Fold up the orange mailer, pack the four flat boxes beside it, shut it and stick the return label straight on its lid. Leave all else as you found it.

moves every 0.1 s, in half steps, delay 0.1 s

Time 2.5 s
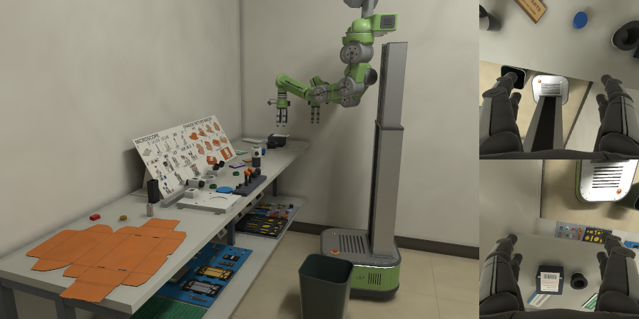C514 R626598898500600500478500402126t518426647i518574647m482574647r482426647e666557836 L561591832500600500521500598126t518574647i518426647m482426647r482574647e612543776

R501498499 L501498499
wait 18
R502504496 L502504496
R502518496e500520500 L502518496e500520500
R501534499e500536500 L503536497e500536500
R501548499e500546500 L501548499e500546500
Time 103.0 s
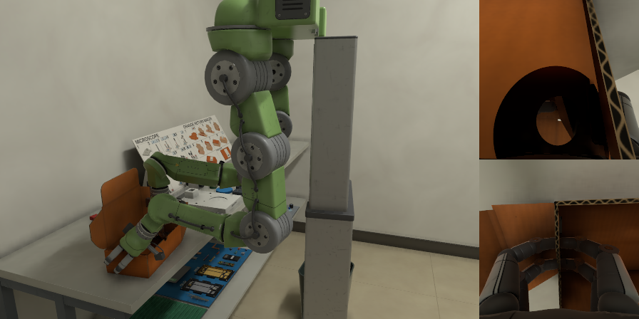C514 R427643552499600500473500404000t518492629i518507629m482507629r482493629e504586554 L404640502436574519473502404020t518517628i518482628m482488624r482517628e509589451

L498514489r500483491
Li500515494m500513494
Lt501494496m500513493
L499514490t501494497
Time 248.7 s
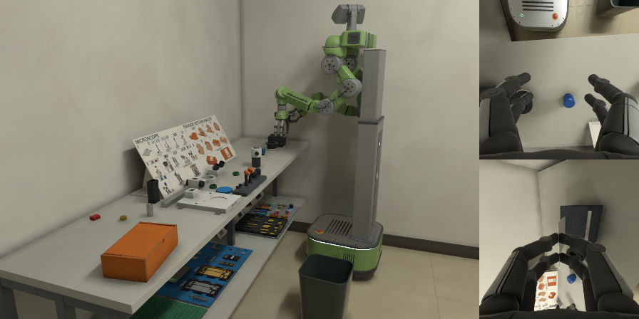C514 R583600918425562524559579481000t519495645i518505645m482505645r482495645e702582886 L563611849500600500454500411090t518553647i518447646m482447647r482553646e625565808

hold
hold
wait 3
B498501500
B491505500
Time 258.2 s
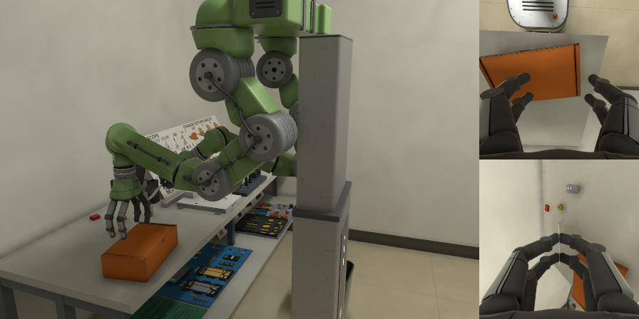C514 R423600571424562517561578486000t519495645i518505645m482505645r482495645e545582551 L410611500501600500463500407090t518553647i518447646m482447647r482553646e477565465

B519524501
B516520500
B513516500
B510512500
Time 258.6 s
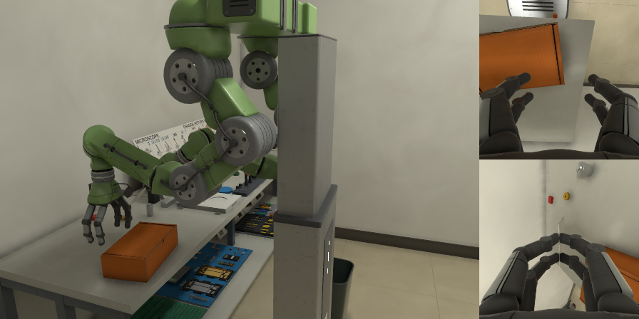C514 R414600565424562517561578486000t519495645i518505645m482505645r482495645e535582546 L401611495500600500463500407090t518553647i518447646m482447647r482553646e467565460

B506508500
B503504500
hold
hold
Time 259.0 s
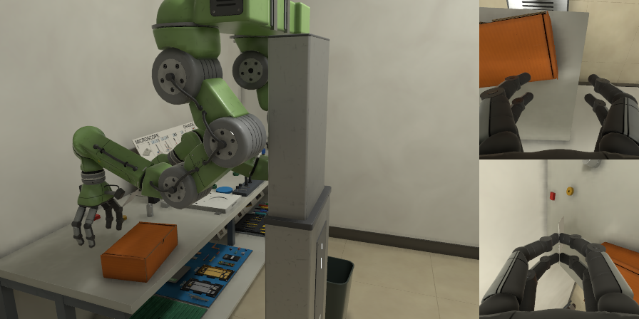C514 R411600563424562517561578486000t519495645i518505645m482505645r482495645e533582544 L398611493500600500463500407090t518553647i518447646m482447647r482553646e465565458

hold
hold
hold
hold
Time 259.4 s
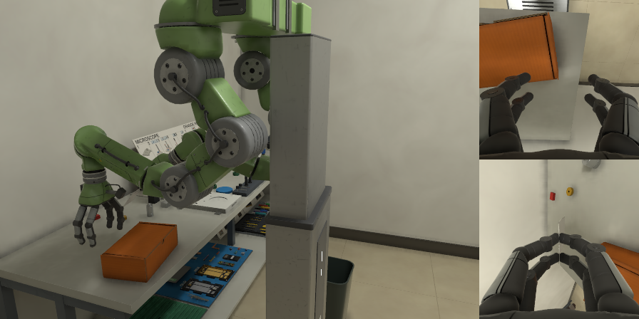C514 R411600564424562517561578486000t519495645i518505645m482505645r482495645e533582544 L398611493500600500463500407090t518553647i518447646m482447647r482553646e465565458

hold
hold
R503498497 L501498499500504500500i500499500m500499500r500500501
R505500487 L497496491497526503500t500506499i500494500m500494500r500506500
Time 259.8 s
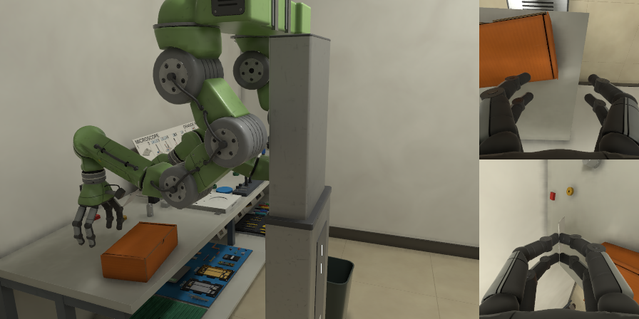C514 R411600564424562517561578486000t519495645i518505645m482505645r482495645e533582544 L398611493500600500462500407090t518553647i518447646m482447647r482553646e465564458

R508500476 L493494484494548505500t500511500i500488500m500488500r500512500
R514502462 L494492481491560505500t500515500i500484500m500484500r500516500
R517502448 L495494480491560505500t500515500i500484500m500484500r500516500
R520500437 L498496489496538504500t500511500
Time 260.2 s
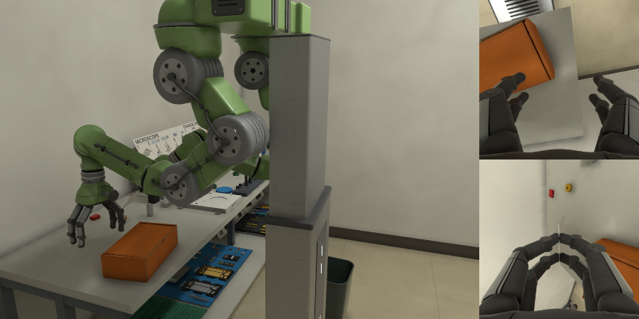C514 R414600556424562517561578486000t519495645i518505645m482505645r482495645e536581549 L397609489496600495430494429123t518569647i518430647m482430647r482570647e466562458

R525502427 L499496496t500504500
R527504417500502500500 L501498499500502500500t500501500
R527504412
R527502412
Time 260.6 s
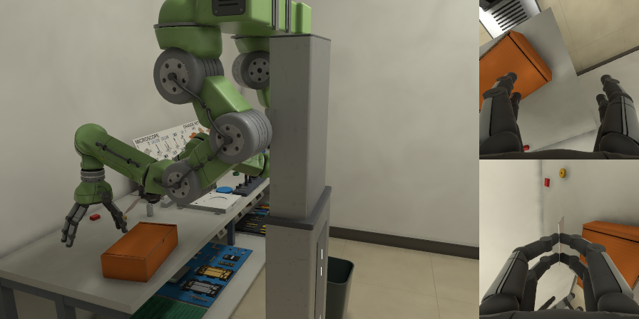C514 R418601542424562518560578486000t519495645i518505645m482505645r482495645e534581561 L396609489495600495425493434126t518574647i518426647m482426647r482574647e467562457

R525502416500500503500 L500500500
R521502434
R514502457
R508500476
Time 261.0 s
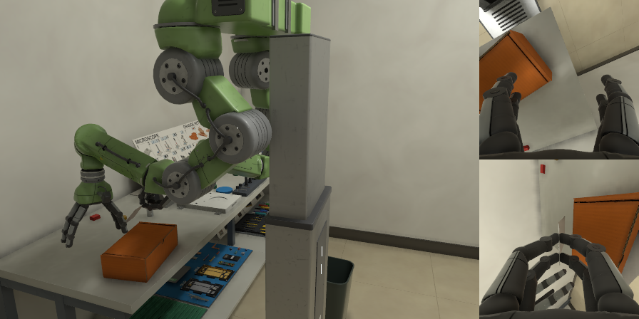C514 R423601526423561518559579486000t519495645i518505645m482505645r482495645e525582566 L396609489495600495425493434126t518574647i518426647m482426647r482574647e467562457

R506500486
hold
hold
hold
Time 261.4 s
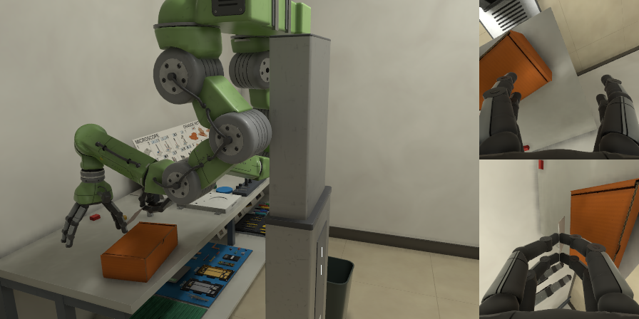C514 R424602524423561518559579486000t519495645i518505645m482505645r482495645e524582566 L396609489495600495425493434126t518574647i518426647m482426647r482574647e467562457

R500526497500500497500
R499552496
R497548497
R500530500500498500500 L501502504
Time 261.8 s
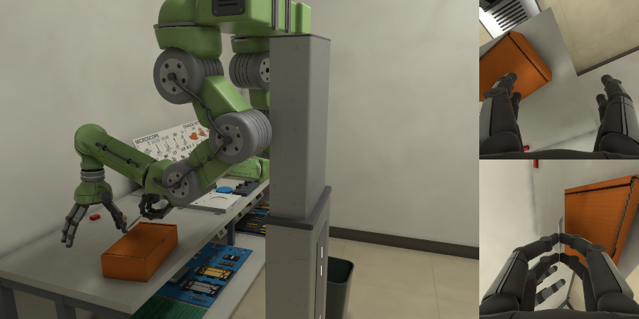C514 R423610523424562518560578486000t519495645i518505645m482505645r482495645e524583566 L396609489495600495425493434126t518574647i518426647m482426647r482574647e467562457

R509520497 L505510534
R517520498 L505518567
R520520498 L504522581
R517522498 L506524582501498501500
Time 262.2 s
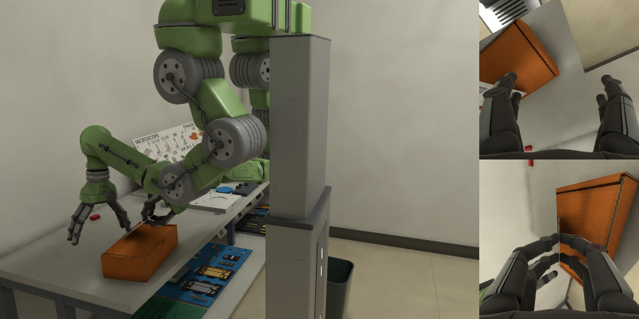C514 R426614523424562518560579486000t519495645i518505645m482505645r482495645e525582568 L397613500495600495425493434126t518574647i518426647m482426647r482574647e463564461

R516524496 L509530580
R514524495 L510536573
R513524496 L508538547
R510524496 L508534523
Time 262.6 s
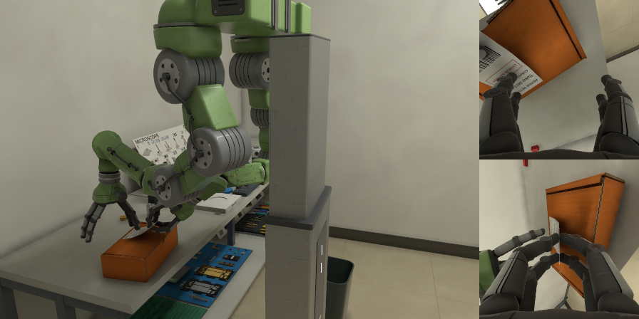C514 R429620522423562518560579486000t519495645i518505645m482505645r482495645e525582571 L399621515495600495426492433126t518574647i518426647m482426647r482574647e458568466

R506516497 L505530506
R503504497t500517490i500480489m500480489r500527483 L504528502
Rt500506497i500493497m500493497r500510495 L503518500
Rt500499500i500501500m500501500r500499500
